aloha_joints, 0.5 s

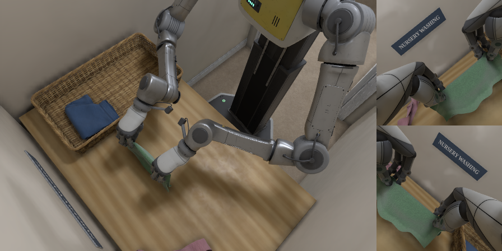R joints 32 14 -51 88 -4 -59 51, 684 5 121, 23 6 -97, 94 26 24, 2, tips 17 39 135, 27 56 136, 7 57 137, -11 51 132. L joints 29 37 -56 101 -4 -63 71, 662 165 121, 25 -1 -97, -97 1 -25, 2, tips 17 -41 135, 25 -60 136, 6 -57 136, -11 -52 132. Torso joints 872. Base. Camera 809 440 1089, -31 -34 -89, -80 60 6
[0.497, 0.637, -0.972, 1.767, -0.073, -1.092, 1.246, 0.02, 0.017, -0.041, 0.135, 0.025, -0.060, 0.136, 0.006, -0.057, 0.136, -0.011, -0.052, 0.132, 0.556, 0.252, -0.885, 1.534, -0.070, -1.025, 0.893, 0.02, 0.017, 0.039, 0.135, 0.027, 0.056, 0.136, 0.007, 0.057, 0.137, -0.011, 0.051, 0.132, 0.872, 0.000, 0.000, 0.000]

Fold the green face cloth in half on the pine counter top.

[0.423, 0.629, -0.984, 1.810, -0.151, -1.106, 1.269, 0.00, 0.018, -0.058, 0.128, 0.023, -0.047, 0.131, 0.006, -0.051, 0.133, -0.011, -0.052, 0.131, 0.472, 0.262, -0.902, 1.600, -0.135, -1.032, 0.907, 0.00, 0.019, 0.061, 0.127, 0.022, 0.041, 0.130, 0.006, 0.048, 0.133, -0.011, 0.052, 0.132, 0.872, 0.000, 0.000, 0.000]
